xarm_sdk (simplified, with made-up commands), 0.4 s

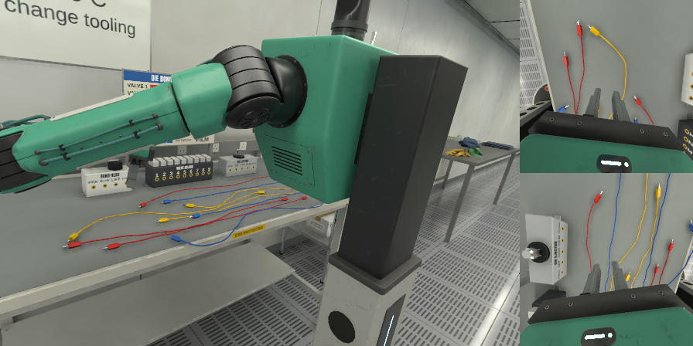R 604 -318 179, 5 -21 -98, -96 -29 1, 22. L 499 310 138, 5 21 -98, 96 -26 -1, 22. Base. Camera -343 573 457, 70 -65 -29, -65 -75 11
right.set_servo_cartesian([604.1, -318.1, 179.0, 179.5, -12.5, -73.2])
right.set_gripper_position(172)
left.set_servo_cartesian([499.3, 309.5, 138.4, -179.4, -12.3, 74.5])
left.set_gripper_position(171)
base.move(0.0, 0.0, 0.0)

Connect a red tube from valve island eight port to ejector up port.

right.set_servo_cartesian([633.5, -422.3, 115.9, 179.7, -16.2, -94.4])
left.set_servo_cartesian([567.0, 260.7, 100.5, -180.0, -16.0, 96.2])
